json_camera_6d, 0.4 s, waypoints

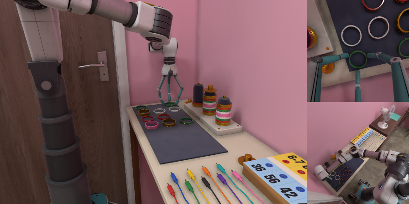R 88 -3 1203, 3 95 32, -86 -13 48, 62, tips 0 -38 200, 32 19 200, -32 19 200. Base. Camera 416, -4 -95 -32
{"arm": {"position": [0.088, -0.003, 1.203], "rotation": [-0.501, 0.293, -0.814, -0.865, -0.133, 0.484], "gripper": 0.062, "thumb": [0.000, -0.038, 0.200], "index": [0.032, 0.019, 0.200], "middle": [-0.032, 0.019, 0.200]}, "base": [0.000, 0.000, 0.000]}

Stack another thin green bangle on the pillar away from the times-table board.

{"arm": {"position": [0.089, 0.007, 1.206], "rotation": [-0.502, 0.294, -0.813, -0.864, -0.132, 0.486], "gripper": 0.058, "thumb": [0.000, -0.035, 0.200], "index": [0.029, 0.017, 0.200], "middle": [-0.029, 0.017, 0.200]}, "base": [0.000, 0.000, 0.000]}
